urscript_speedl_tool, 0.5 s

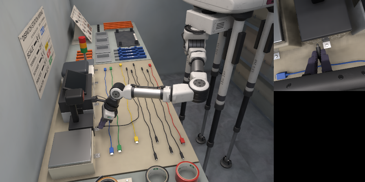R -200 781 818, -44 89 -7, -15 0 99, 10. Base. Camera 1649, -1 57 82, 100 2 0

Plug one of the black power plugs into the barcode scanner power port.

speedl(in_tool([0.038, 0.004, 0.019, 0.00, 0.00, 0.00]), a=5)
rq_move(255)
set_base([-0.001, 0.000, 0.002])
